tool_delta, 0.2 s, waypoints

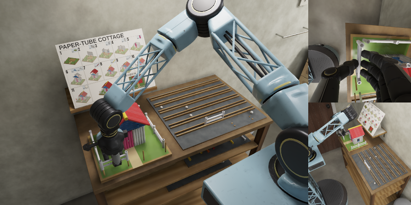R -192 758 605, -7 99 15, -40 -17 90, 3, tips 0 -15 176, 30 12 178, 0 12 178, -30 12 178. Base. Camera 870, -2 62 79, 100 3 0

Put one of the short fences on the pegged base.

R500498512500500500497t500512495i500494498m500494498r500494498 B500500500
